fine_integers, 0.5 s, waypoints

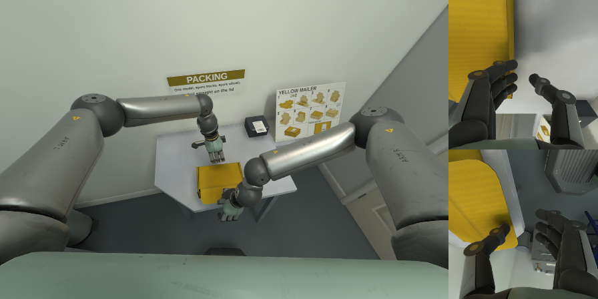R 343 6 899, 14 30 -94, -98 -12 -18, 42, tips 0 -31 146, 23 28 147, 0 28 147, -23 28 147. L 583 42 912, 3 -14 -99, 99 14 1, 18, tips 0 19 145, 23 -18 147, 0 -17 146, -23 -17 147. Base. Head 1 53. Camera 130 2 1564, 60 1 -80, 2 -100 0
34275,590,89859,-21334,18404,1271,4185,0,-3146,14592,2303,2798,14663,0,2809,14650,-2303,2773,14655,58344,4193,91215,19857,22805,-1406,1803,0,1877,14483,2303,-1794,14688,0,-1697,14646,-2303,-1689,14699,0,0,0,209,9201

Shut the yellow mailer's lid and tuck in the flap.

34248,501,90384,-21399,18489,1321,4047,0,-2980,14538,2303,2806,14658,0,2817,14645,-2303,2847,14647,60077,4435,89160,19835,22787,-2144,1804,0,1844,14474,2303,-1736,14677,0,-1703,14639,-2303,-1677,14704,8,5,5,206,9202
